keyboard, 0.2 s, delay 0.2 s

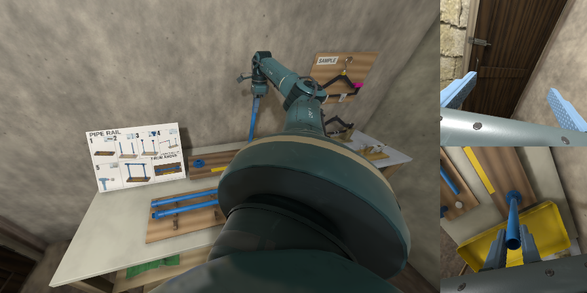R 171 281 687, 0 100 -1, 2 1 100, 20. L -582 54 -294, -94 7 33, 32 -11 94, 110. Base. Head -60 37. Camera 1440, 0 60 80, 100 0 0

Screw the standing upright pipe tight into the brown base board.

R> e25 x5
